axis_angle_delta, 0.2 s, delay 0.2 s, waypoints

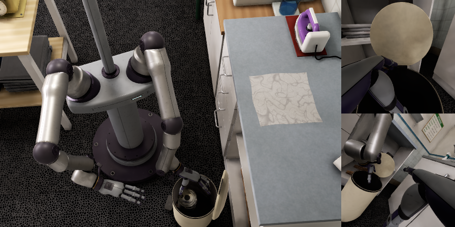R 500 -106 535, 29 37 -89, 54 70 46, 106, tips 17 -13 136, 33 159 105, 5 171 109, -22 162 104. L 559 218 386, 57 -9 -82, -29 -95 -10, 106, tips 12 21 132, 30 -129 131, 6 -130 135, -19 -129 129. Camera 1070 -31 2220, -48 14 -87, 34 94 -3

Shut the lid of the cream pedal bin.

right position: 0.0 0.1 0.0; rotation: -0.86 0.51 0.07 0.1; thumb: 0.0 0.0 0.0; index: 0.0 0.0 0.0; middle: 0.0 0.0 0.0; ring: 0.0 -0.1 0.0
left position: 0.0 0.0 1.8; rotation: -0.10 0.99 -0.09 0.9; thumb: 0.0 -0.1 0.0; index: 0.0 0.0 0.1; middle: 0.0 0.0 0.0; ring: 0.0 -0.1 0.0
